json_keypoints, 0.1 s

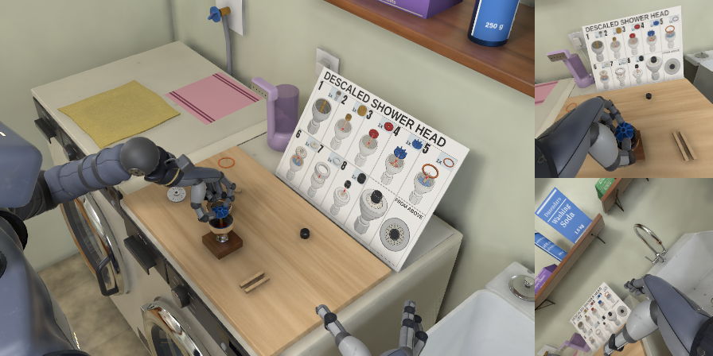R 457 -273 315, 50 86 -10, 86 -51 -7, 96, tips 15 -12 123, 21 106 124, 4 106 125, -13 107 122, -28 104 102. L 496 183 117, 13 -42 -90, -96 -29 0, 17, tips 17 -24 107, 17 -68 108, 6 -44 67, -10 -42 60, -22 -40 54. Camera 89 -569 930, 44 63 -64, 82 -57 0
{"right": {"points": [397.1, -376.0, 327.2, 407.6, -243.3, 319.3, 507.2, -302.4, 311.7], "thumb": [15.0, -12.0, 123.1], "index": [21.1, 105.6, 124.2], "middle": [3.9, 106.3, 125.3], "ring": [-12.5, 106.7, 121.6], "little": [-28.1, 104.3, 102.2]}, "left": {"points": [480.7, 232.9, 224.5, 478.9, 177.3, 116.5, 514.0, 188.1, 116.6], "thumb": [16.7, -24.1, 107.2], "index": [17.1, -67.7, 108.4], "middle": [6.3, -43.9, 67.2], "ring": [-10.1, -42.0, 59.6], "little": [-21.8, -40.3, 54.4]}}

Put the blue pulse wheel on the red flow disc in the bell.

{"right": {"points": [397.1, -375.9, 327.2, 407.6, -243.2, 319.3, 507.1, -302.3, 311.7]}, "left": {"points": [480.7, 232.8, 220.0, 481.0, 177.9, 112.0, 512.2, 187.6, 112.1], "thumb": [16.3, -26.1, 106.0], "index": [18.2, -63.6, 107.3], "middle": [6.4, -43.9, 67.3], "ring": [-10.1, -42.0, 59.5], "little": [-21.5, -40.2, 54.5]}}
